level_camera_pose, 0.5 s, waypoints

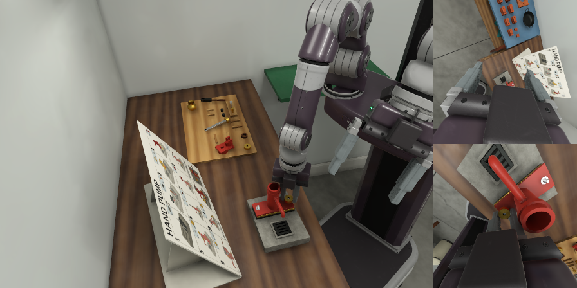R 150 750 616, 0 100 0, -95 0 31, 24. L 209 413 363, -43 86 -28, -86 -30 41, 94. Base. Camera 815, -5 66 75, 100 8 0
R538687404500600500405500531024 L552603341457586472414470541094 B500500500

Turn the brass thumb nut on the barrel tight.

R538688403500600500432500573000 L552603341458586472414471541094
